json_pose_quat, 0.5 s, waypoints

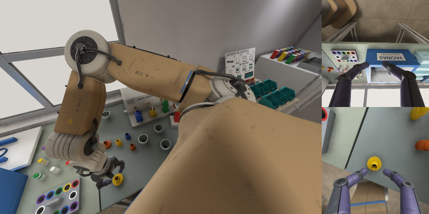R 284 -72 70, 0 0 -100, -20 -98 0, 36, tips 0 -27 146, 0 26 147. L 411 381 222, 36 -22 -91, 52 85 0, 30, tips 0 24 146, 0 -23 146. Base. Head -61 45. Camera 57 -68 611, 34 -62 -71, -88 -48 0
{"right": {"position": [0.284, -0.072, 0.070], "rotation": [0.001, 0.995, -0.100, -0.001], "gripper": 0.036, "thumb": [0.000, -0.027, 0.146], "index": [0.000, 0.026, 0.147]}, "left": {"position": [0.411, 0.381, 0.222], "rotation": [0.208, 0.265, 0.940, -0.057], "gripper": 0.030, "thumb": [0.000, 0.024, 0.146], "index": [0.000, -0.023, 0.146]}, "base": [0.000, 0.000, 0.000], "head": [-1.069, 0.794]}

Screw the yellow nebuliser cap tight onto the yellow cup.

{"right": {"position": [0.284, -0.068, 0.046], "rotation": [-0.001, 0.995, -0.101, -0.002], "gripper": 0.037, "index": [0.000, 0.027, 0.147]}, "left": {"index": [0.000, -0.022, 0.146]}, "head": [-1.067, 0.794]}
